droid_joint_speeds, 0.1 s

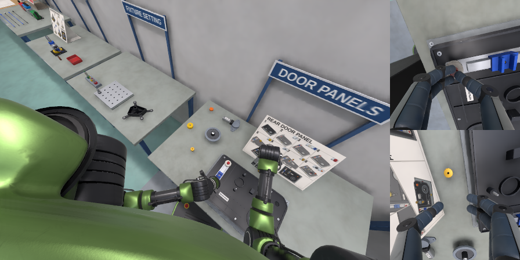R joints -5 -3 108 -20 -70 -149, 498 -218 133, 0 0 -100, -91 42 0, 43, tips 0 -31 145, 12 30 147, -12 30 146. L joints -58 -26 120 -18 -57 -152, 251 1 92, 2 0 -100, 81 -58 2, 0, tips 0 8 144, 12 -7 146, -12 -8 146. Torso joints 789. Base. Camera 93 27 930, 49 19 -85, 37 -93 0

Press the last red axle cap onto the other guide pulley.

[-0.01, -0.01, 0.01, -0.01, 0.00, 0.01, 0.65, 0.000, 0.000, 0.000, 0.000, 0.000, 0.000, 0.000, 0.000, 0.000, -0.01, -0.02, 0.16, 0.02, -0.13, -0.03, 1.00, 0.000, 0.191, 0.080, 0.000, -0.169, 0.060, 0.000, -0.159, 0.060, 0.002, 0.000, 0.000, 0.00]
